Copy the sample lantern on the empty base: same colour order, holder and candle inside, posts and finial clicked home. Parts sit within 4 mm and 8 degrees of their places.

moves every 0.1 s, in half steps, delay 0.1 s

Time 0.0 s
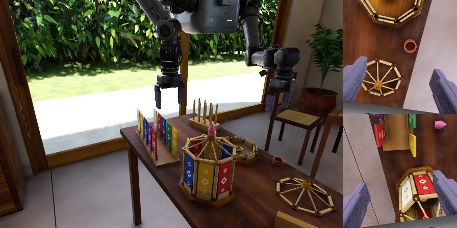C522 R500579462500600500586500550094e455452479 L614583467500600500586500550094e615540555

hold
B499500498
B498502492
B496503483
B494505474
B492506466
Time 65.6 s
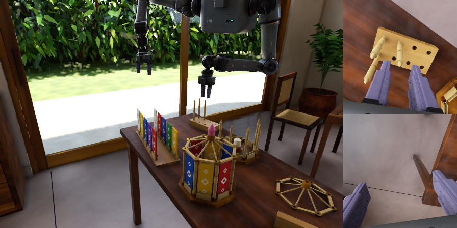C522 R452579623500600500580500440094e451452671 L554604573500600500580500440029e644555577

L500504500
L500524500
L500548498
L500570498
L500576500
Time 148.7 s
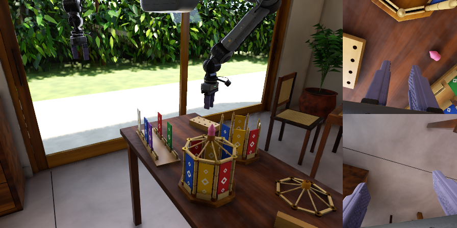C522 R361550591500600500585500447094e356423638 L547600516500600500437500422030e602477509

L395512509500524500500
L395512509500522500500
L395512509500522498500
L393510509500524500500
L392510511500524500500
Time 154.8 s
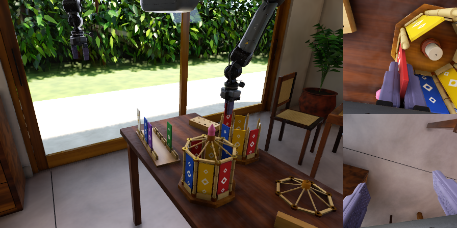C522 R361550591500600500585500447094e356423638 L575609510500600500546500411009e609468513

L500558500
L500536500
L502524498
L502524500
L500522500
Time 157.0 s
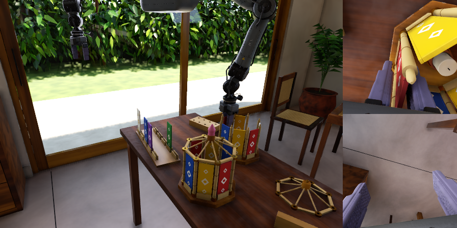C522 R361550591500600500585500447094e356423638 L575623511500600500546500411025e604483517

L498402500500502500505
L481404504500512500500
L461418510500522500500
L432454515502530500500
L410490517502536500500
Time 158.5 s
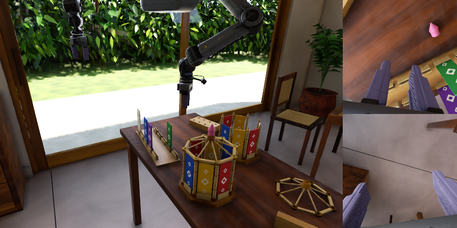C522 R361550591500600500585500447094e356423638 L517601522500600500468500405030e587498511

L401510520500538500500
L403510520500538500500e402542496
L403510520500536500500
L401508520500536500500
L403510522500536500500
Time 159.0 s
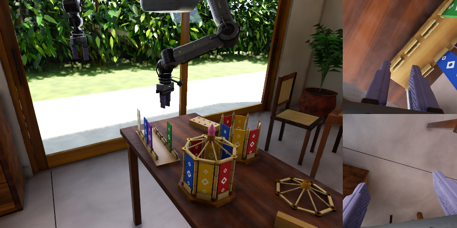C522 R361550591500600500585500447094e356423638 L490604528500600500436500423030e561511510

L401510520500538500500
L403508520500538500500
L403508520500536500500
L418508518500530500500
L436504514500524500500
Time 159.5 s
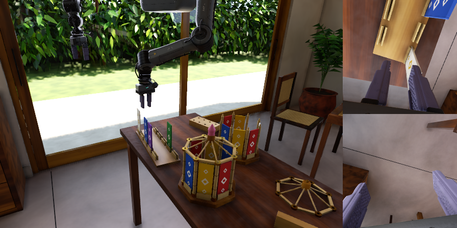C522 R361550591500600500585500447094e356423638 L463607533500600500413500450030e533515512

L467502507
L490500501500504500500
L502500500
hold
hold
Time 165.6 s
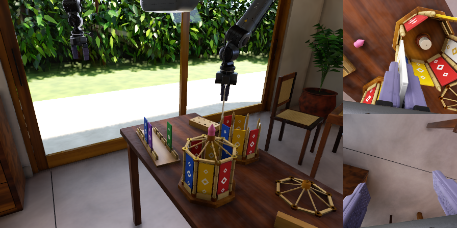C522 R361550591500600500585500447094e356423638 L565585498500600500595500470009e611457511

L500598500
L498596498
L500592502
L500582500
L500558500
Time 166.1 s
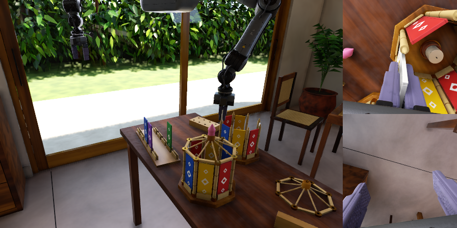C522 R361550591500600500585500447094e356423638 L564611498500600500595500470009e607482520

L500534500
L500524498
L502522500
L502522502
L500518500
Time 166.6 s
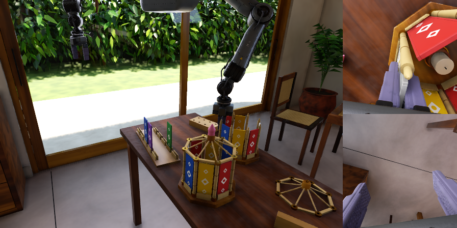C522 R361550591500600500585500447094e356423638 L564623498500600500595500470009e602491523

L500510500
hold
hold
L500504500500498500516
hold
L500504502500500500500
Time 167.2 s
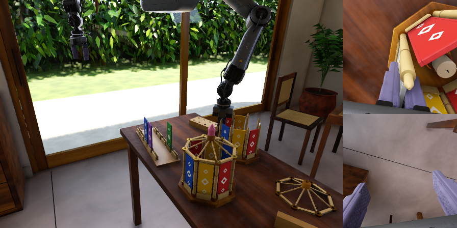C522 R361550591500600500585500447094e356423638 L565625498500600500595500470009e601493523

hold
hold
hold
L500498498
hold
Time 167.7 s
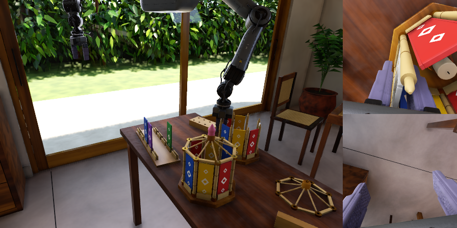C522 R361550591500600500585500447094e356423638 L564625498500600500595500470025e600494524

hold
hold
L500474500
L500444500
L502418498
L498404500500502500505
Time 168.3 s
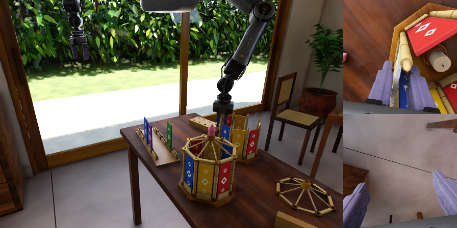C522 R361550591500600500585500447094e356423638 L565617498500600500595500470025e604489522

L486404501500518500500
L466418503502538500500
L435454503502554500500
L413488505500564500500
L403506508500568500500
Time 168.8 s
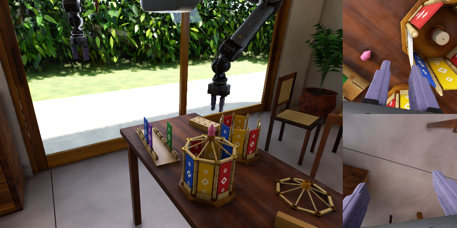C522 R361550590500600500585500447094e356423638 L554597498500600500581500442030e608474516

L403512506500568500500
L403512504500568500500
L403512506500568500500e438560482
L403512506500566500500
L405512504500566500500
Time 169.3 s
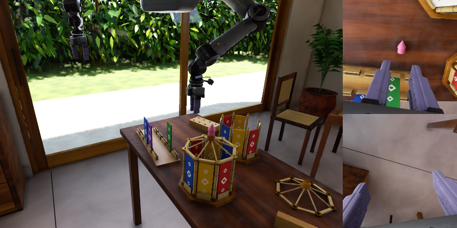C522 R361550591500600500585500447094e356423638 L527600500500600500528500404030e595492514

L405512506500568498500
L405510504500568500500
L403510504500568500500
L405512506500566500500
L403512506500566500500
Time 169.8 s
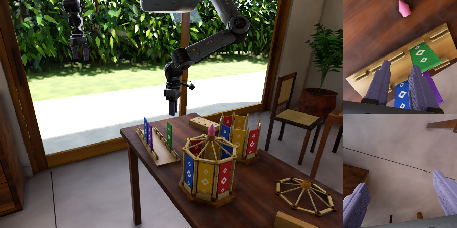C522 R361550591500600500585500447094e356423638 L501603501500600500464500407030e574505508

L405512506500568500500
L405510506500568500500
L407510507500566500500
L419508504500556500500
L438506502500542500500
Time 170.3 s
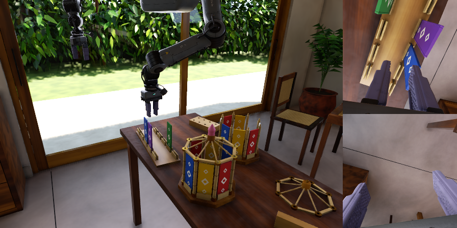C522 R361550591500600500585500447094e356423638 L475607503500600500416500447030e547509504

L468504503500524500500
hold
L502500500
hold
L500504500
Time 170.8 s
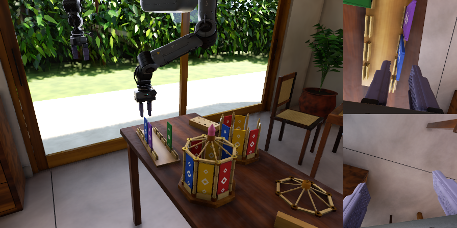C522 R361550591500600500585500447094e356423638 L469607503500600500408500460030e538509503

L498522502
L498542504
L498560502
L500570500
L500556500
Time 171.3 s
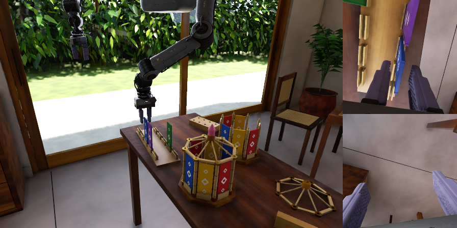C522 R361550591500600500585500447094e356423638 L468618503501600500408501460030e535510505

L500536502498500502471
L500522500
L502514500
L500506500
hold
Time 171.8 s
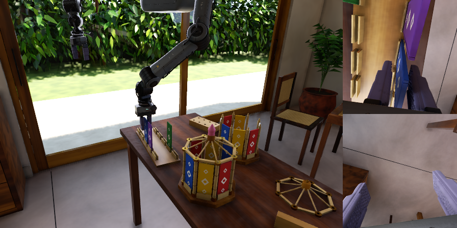C522 R361550591500600500585500447094e356423638 L468626504500600500408500460019e531512509

hold
hold
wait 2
L500482500
L500462498
L502436496
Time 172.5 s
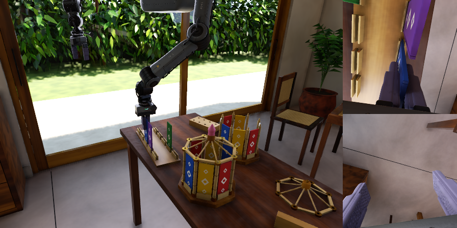C522 R361550591500600500585500447094e356423638 L468625504500600500408500460009e532512508

L506414501
L526406501
L546410499502498498500e559474472
L564416498
L573424497
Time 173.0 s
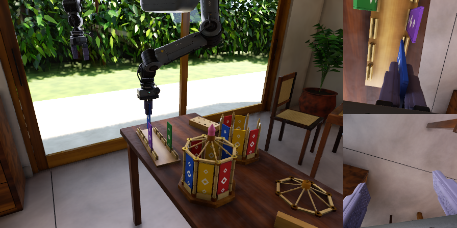C522 R361550591500600500585500447094e356423638 L474602504499600500409499459009e545507501

L580432500
L585440499500498498500e577450472
L595458498e587444479
L603476498e597448496
L608488503502498500500
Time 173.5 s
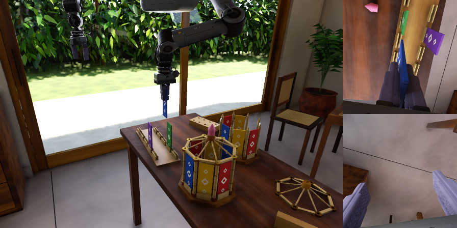C522 R361550590500600500585500447094e356423638 L496585503500600499409499458009e567496496

L607492499
L605494497500498500500
L605494497
L607494499
L607494499500498500500
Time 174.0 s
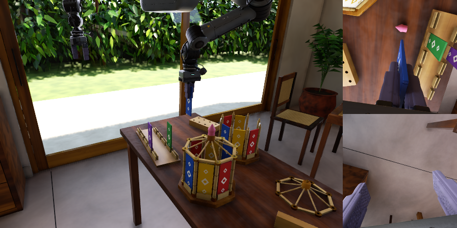C522 R361550591500600500585500447094e356423638 L526582503500600500410500457009e593479500

L605494497
L605494497
L607494499500498500500
L607496499
L607498497
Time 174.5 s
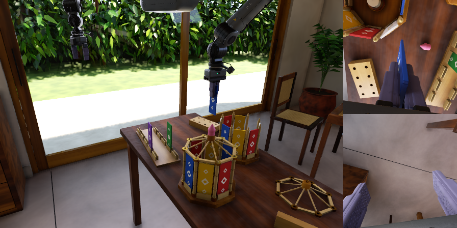C522 R361550591500600500585500447094e356423638 L555581502500600500410500456009e608457506

L607498499
L605498499500498500500
L605500497
L607500497500498500500
L605500499500498500500
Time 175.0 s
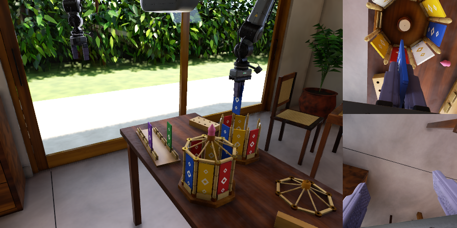C522 R361550591500600500585500447094e356423638 L585580502500600500411500455009e612440510

L587500499
L562500498
L534500499
hold
hold
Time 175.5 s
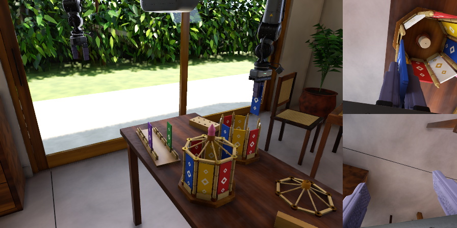C522 R361550591500600500585500447094e356423638 L605580501500600500411500454009e612435511

hold
L500500500
L500504500
L498524500
L496546500
L496572502
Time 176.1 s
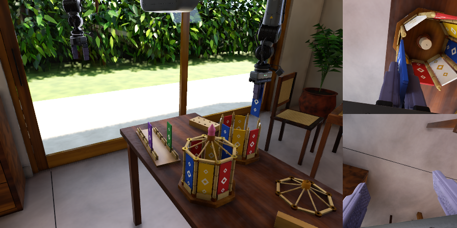C522 R361550591500600500585500447094e356423638 L605584501500600500411500454009e612438510

L500590500
L500598502
L498596500
L498592500
L500582500
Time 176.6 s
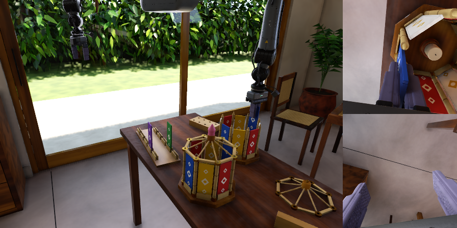C522 R361550591500600500585500447094e356423638 L604609501500600500411500454009e610462511

L500558500
L500534500
L502524498
L500524498
L500522500
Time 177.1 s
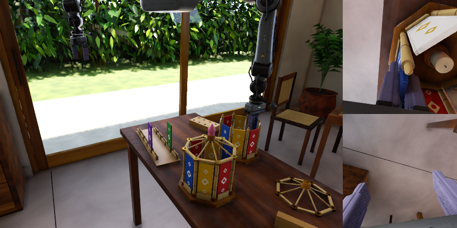C522 R361550591500600500585500447094e356423638 L605622501500600500411500454009e605477513

L500518500
L500510500
hold
hold
L500504500500500500516
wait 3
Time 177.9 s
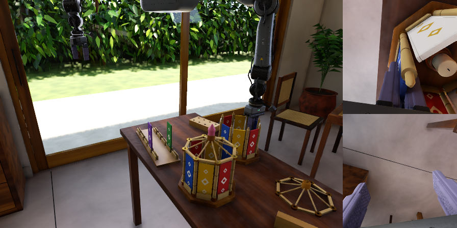C522 R361550591500600500585500447094e356423638 L605625501500600500411500454009e604480514

hold
hold
hold
hold
L500474500
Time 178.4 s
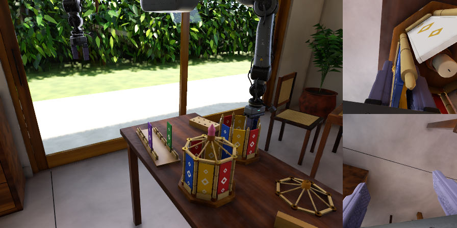C522 R361550591500600500585500447094e356423638 L605625501500600500411500454025e604481514

L500446500
L504420498
L500406500
L500414500
L500436500
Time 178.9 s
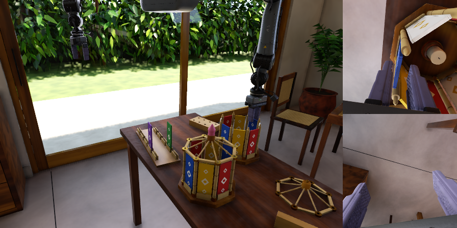C522 R361550591500600500585500447094e356423638 L605609501500600500411500454025e609464511

L498468502
hold
hold
L500500500
hold
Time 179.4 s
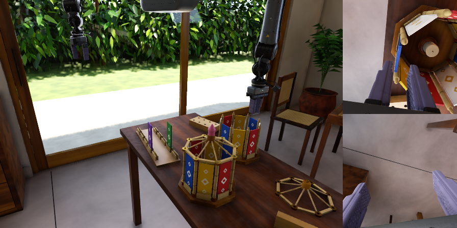C522 R361550591500600500585500447094e356423638 L605600501500600500411500454025e611456510

B501505502
B504513505
B507522508
B510530510
B513538513
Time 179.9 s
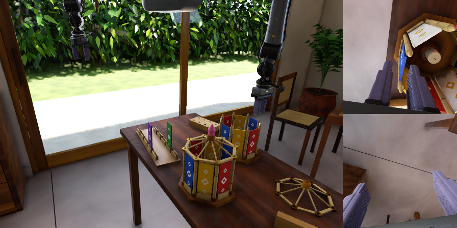C522 R365550583500600500585500448094e359423632 L611600498500600500412500452025e616455508

B515545516
B517551519
B518556520
B519560522
B520563523
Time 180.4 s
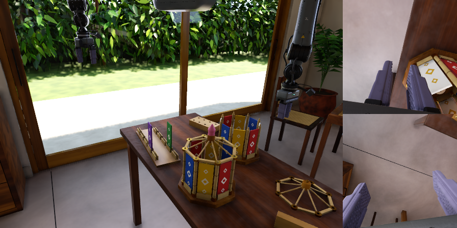C522 R385550552500600500589500454094e374423603 L636600484500600500416500446025e639455495

B520565523
B520564523
B520563523
B520560522
B519557520
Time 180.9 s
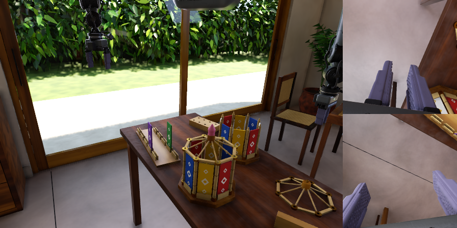C522 R415550514500600500593500462094e399423564 L671600469500600500421500439025e672455481

B517552518
B515546516
B513539514
B510532512
B507523509
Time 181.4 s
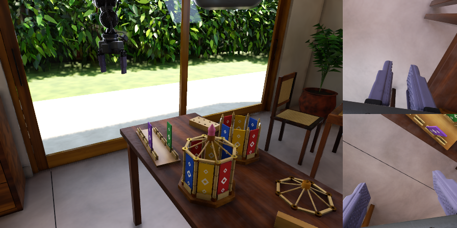C522 R438550489500600500595500468094e420423535 L696600460500600500425500434025e699455471

B505514506
B503506502
hold
hold
hold
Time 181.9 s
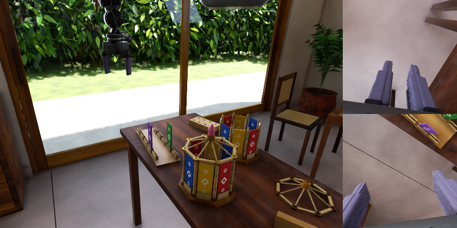C522 R443550484500600500595500469094e426423528 L702600458500600500426500433025e706455469

hold
L477510486500518500540
L451520471500538500540
L428528457500554500540
L417532447500564500540
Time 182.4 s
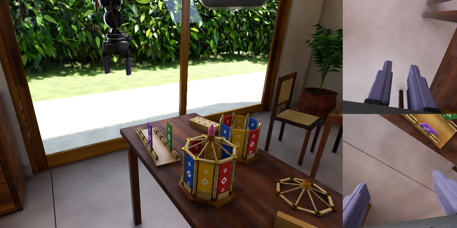C522 R443550484500600500595500469094e426423528 L694603454500600500414500449033e705458468

L409536445500568500534
L409536445500570500500
L409536445500570500500
L411536445500570500500
L409536445500570500500
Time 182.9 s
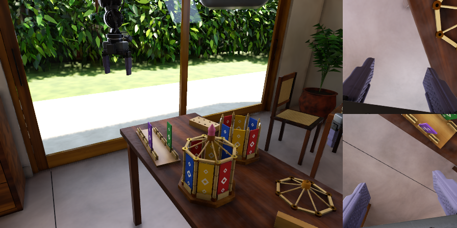C522 R443550484500600500595500469094e426423528 L670613439500600500401500513074e698475463

L409536445500570498500
L409534445500568498500
L411534447500568500500
L411536445500570500500
L413534447500568500500
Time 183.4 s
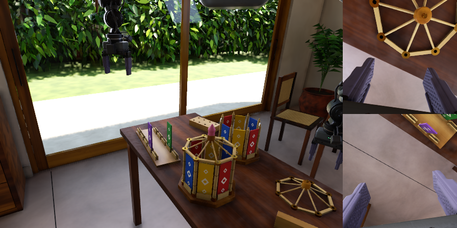C522 R443550484500600500595500469094e426423528 L645623423500600500430500572074e681491452

L424528454500558500500
L445522466500544500500
L472512481500524500500
hold
L502500500
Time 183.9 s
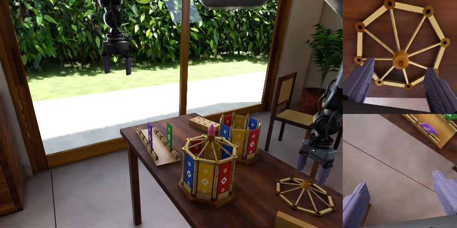C522 R443550484500600500595500470094e426423528 L630629414500600500465500594074e663499444

hold
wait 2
L500500500
L498500500
hold
hold
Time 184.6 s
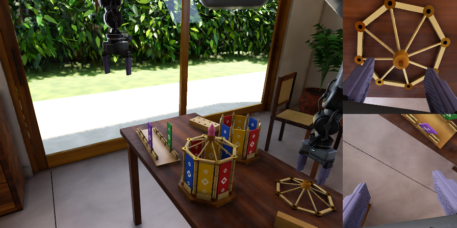C522 R443550484500600500595500469094e426423528 L630629414500600500465500593074e663499444

hold
L498522502
L498544504
L496548504
L500536500498500500460
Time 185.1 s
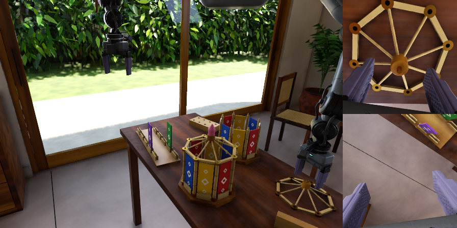C522 R443550484500600500595500469094e426423528 L629635415500600501464500593074e658502444

L502524500498500500460
L500516502500500500460
L498508498500500500460
L498502498500500500460
L502498500500500500473
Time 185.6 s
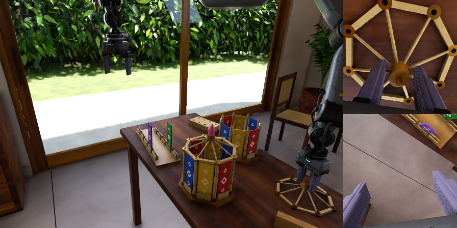C522 R443550484500600500595500469094e426423528 L629641414500600500464500593035e652506446

hold
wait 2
L500500498
hold
hold
L500484500
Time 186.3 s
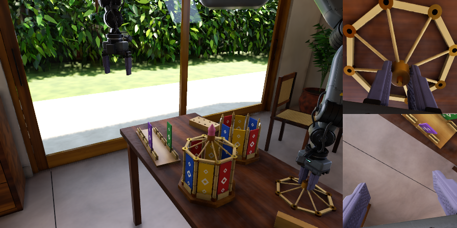C522 R443550484500600500595500469094e426423528 L629640414500600500464500593027e652506445

L498464504500504500500
L495442512500518500500
L487426525500530500500
L478422538500534500500
L473426550502534500500
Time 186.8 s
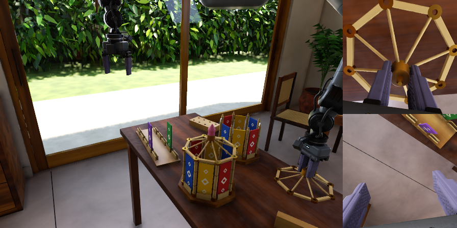C522 R443550484500600500595500469094e426423528 L627626418500600499480501598027e664498443

L468428555502534500500
L468430557500536500500
L466430555500536500500
L466430555502536500500
L468430555502534500500
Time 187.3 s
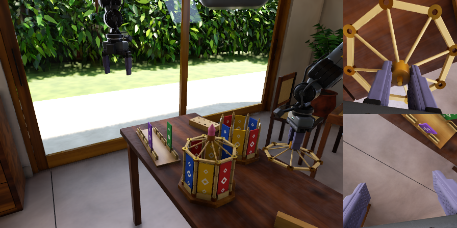C522 R443550484500600500595500469094e426423528 L618606433500600499514501599027e675487442

L470432555500534500500
L466436557500536500500
L463446563502536498500
L459470570502534498500e470514483
L454492578500534500500
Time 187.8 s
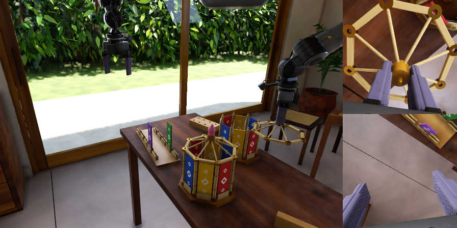C522 R443550484500600500595500469094e426423528 L609589450500600500546500589027e676483440

L451502584500536500500
L453502586500536500500
L452502582500534500500
L454502582502534500500
L453502584502536500500
